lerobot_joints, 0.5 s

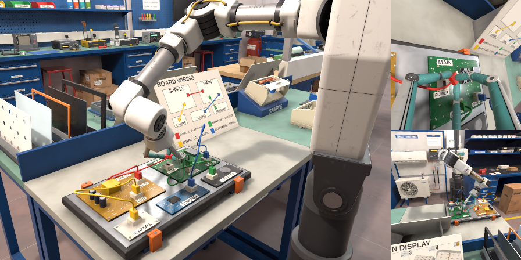R joints 91 14 -124 93 -111 98 38, 487 -190 937, 21 -69 -69, -73 -58 36, 12, tips 0 -16 199, 3 2 195, -13 10 199. Torso joints 482. Base. Camera 35 580 1377, 39 -84 -37, -90 -43 2
{"j1.pos": 90.8, "j2.pos": 14.1, "j3.pos": -124.2, "j4.pos": 93.2, "j5.pos": -111.1, "j6.pos": 98.4, "j7.pos": 37.7, "grip.pos": 7, "thumb_x.pos": 0.0, "thumb_y.pos": -15.7, "thumb_z.pos": 198.6, "index_x.pos": 3.5, "index_y.pos": 2.3, "index_z.pos": 195.2, "middle_x.pos": -13.5, "middle_y.pos": 9.7, "middle_z.pos": 198.8, "t1.pos": 481.7, "forward.pos": 0.0, "left.pos": 0.0, "turn_left.pos": 0.0}

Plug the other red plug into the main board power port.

{"j1.pos": 93.1, "j2.pos": 24.9, "j3.pos": -119.1, "j4.pos": 96.0, "j5.pos": -105.2, "j6.pos": 89.7, "j7.pos": 34.5, "grip.pos": 0, "thumb_x.pos": 0.0, "thumb_y.pos": 3.9, "thumb_z.pos": 191.7, "index_x.pos": -6.9, "index_y.pos": -3.2, "index_z.pos": 190.2, "middle_x.pos": 8.5, "middle_y.pos": -14.3, "middle_z.pos": 185.8, "t1.pos": 480.7, "forward.pos": 0.0, "left.pos": 0.0, "turn_left.pos": 0.0}
